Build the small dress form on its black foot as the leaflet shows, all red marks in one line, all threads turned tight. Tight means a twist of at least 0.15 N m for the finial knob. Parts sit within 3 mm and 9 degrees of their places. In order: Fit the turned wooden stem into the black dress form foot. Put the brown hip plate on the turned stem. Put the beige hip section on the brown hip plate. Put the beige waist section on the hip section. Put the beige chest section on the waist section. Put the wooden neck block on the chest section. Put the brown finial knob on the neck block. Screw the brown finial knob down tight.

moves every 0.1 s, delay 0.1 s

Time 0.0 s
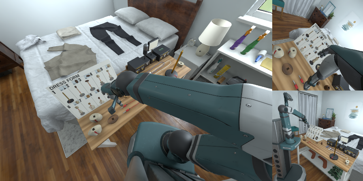C558 R470606307500600500419500559096t515488623i521606624m504606625e564527244 E514559

hold
E492499
E471495
E441490
E408485
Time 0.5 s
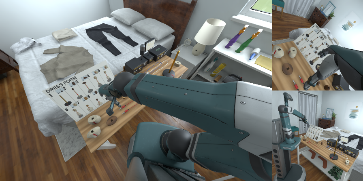C558 R466606305500600500416500554096t515488623i521606624m504606625e563528247 E511558

E379480
E358477
E347475
E346474
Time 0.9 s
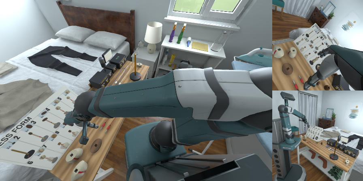C553 R436607278500600500400500506096t515488623i521606624m504606625e550529275 E482553

E355476
E374479
E403484
E438490
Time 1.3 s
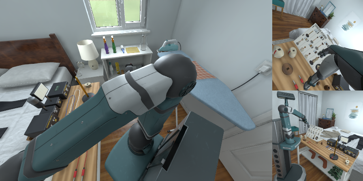C547 R423609228500600500417500444096t515488623i521606624m504606625e515531295 E444547

hold
hold
hold
hold
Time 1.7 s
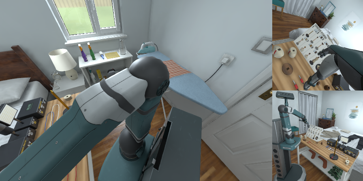C546 R424609219500600500423500436096t515488623i521606624m504606625e508531296 E438546

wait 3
R500499500
R500495500e500495500
R500491500e500490500
R500487500e500486500
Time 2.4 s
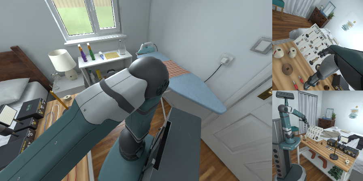C546 R424609219500600500424500435096t515488623i521606624m504606625e508532296 E438546

R500484500e500483500
R500479500e500480500
R500476500e501479501
R500474500e501480501
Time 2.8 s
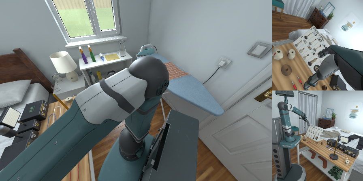C546 R424608219500600500424500435096t515488623i521606624m504606625e508532296 E438546

R500477500e501480501
R500480501e500480500
R500481501e500479500
R500479500e500479500
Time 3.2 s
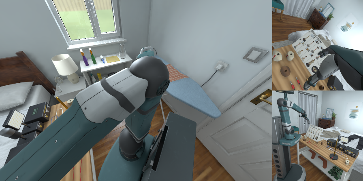C546 R424607219500600500424500435096t515488623i521606624m504606625e508532296 E438546

R500478500e500479500
R500478500e500479500
R500480500e500479500
R500481500e500479500
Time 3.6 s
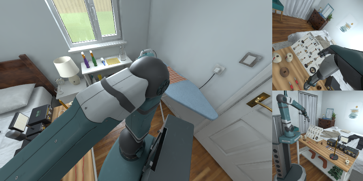C546 R424607219500600500424500435096t515488623i521606624m504606625e508531296 E438546

R500479500e500479500
R500479500e500479500
R500478500e500479500
R500479500e500479500
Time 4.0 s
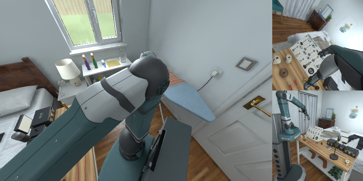C546 R424607219500600500424500435096t515488623i521606624m504606625e508531296 E438546

R500480500e500479500
R500479500e500479500
R500479500e500479500
R500479500e500479500
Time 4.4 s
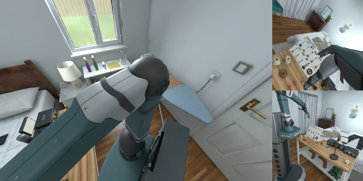C546 R424607219500600500424500435096t515488623i521606624m504606625e508531296 E438546

R500481501e500479500
R500480500e500479500
R500479500e500479500
R500478500e500479500
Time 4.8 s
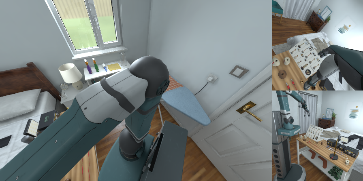C546 R424607219500600500424500435096t515488623i521606624m504606625e508532296 E438546

R500478500e501479500
R500478500e500479500
R500480500e500479500
R500480500e500479500
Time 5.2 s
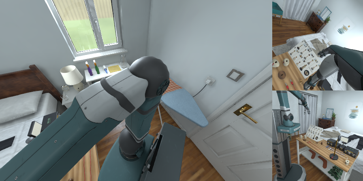C546 R424607219500600500424500435096t515488623i521606624m504606625e508531296 E438546

R500479500e500479500
R500480501e500479500
R501484501e499479499
R501489500e499482499
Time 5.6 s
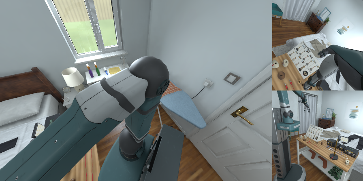C546 R424608219500600500424500435096t515488623i521606624m504606625e508531296 E438546

R500493500e499490499
hold
hold
hold
hold
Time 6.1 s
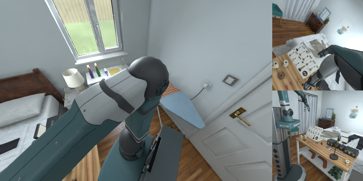C546 R424609219500600500424500435096t515488623i521606624m504606625e508531296 E438546

hold
B500500495
B500500486
B500500475
B500500465
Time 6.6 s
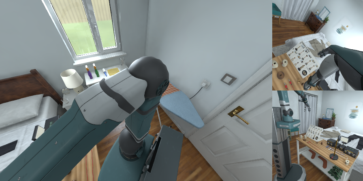C546 R424609219500600500424500435096t515488623i521606624m504606625e508531296 E438546

B500500456
B500500447
R499499501 B500500440
B500500434
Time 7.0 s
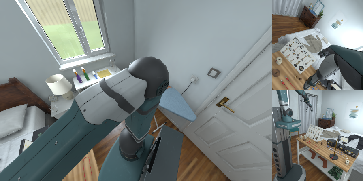C546 R424609219500600500424500435096t515488623i521606624m504606625e508531296 E438546

B500500428
B500500423
B500500421
B500500419
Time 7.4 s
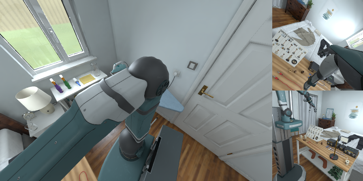C546 R424609219500600500424500436096t515488623i521606624m504606625e508531296 E438546

B500500418
B500500418
B500500421
B500500424
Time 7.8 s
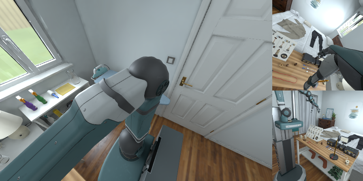C546 R424609219500600500424500436096t515488623i521606624m504606625e507531296 E438546

B500500429
B500500434
B500500442
B500500450
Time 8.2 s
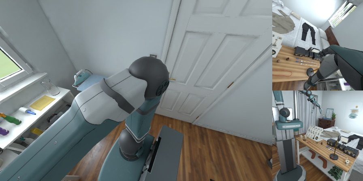C546 R424609219500600500424500436096t515488623i521606624m504606625e508531296 E438546

R500500500 B500500458
B500500467
B500500477
R501500500 B500500487
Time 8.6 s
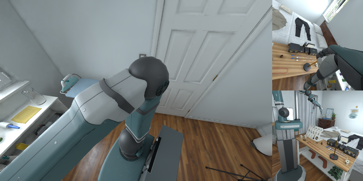C546 R424609219500600500424500436096t515488623i521606624m504606625e508531295 E438546

B502500497
B510500504
B521500509
B534500513
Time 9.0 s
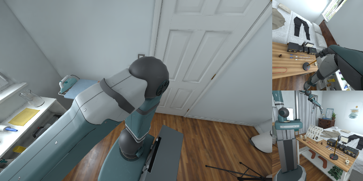C545 R424609219500600500424500435096t515488623i521606624m504606625e508531296 E438546

B544501517
B553501521
R500500499 B559501522
B564501523
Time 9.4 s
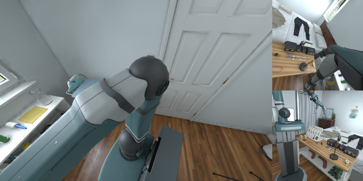C546 R424609219500600500424500435096t515488623i521606624m504606625e511531294 E438546

B566502525
B566502525
B563501523
B559501520
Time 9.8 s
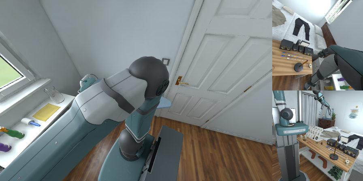C546 R424609219500600500424500435096t515488623i521606624m504606625e511531294 E438546

B552501520
B543501517
R501500500 B533501512
B521500507
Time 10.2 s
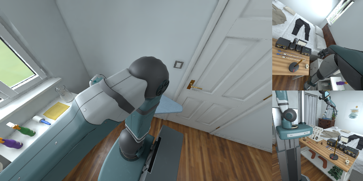C546 R424609219501600500424500435096t515488623i521606624m504606625e510531294 E438546

B509500502
R502499499 B502500503
B500500509
B500500517
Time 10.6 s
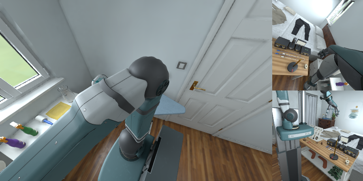C546 R424609219500600500424500435096t515488623i521606624m504606625e508531296 E438546

B500500524
B500500530
B500500537
B500500543
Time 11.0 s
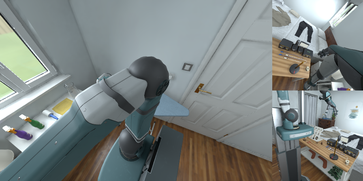C546 R424609219500600500424500435096t515488623i521606624m504606625e508531296 E438546

R500500500 B500500549
B500500554
B500500560
R501500499 B500500564
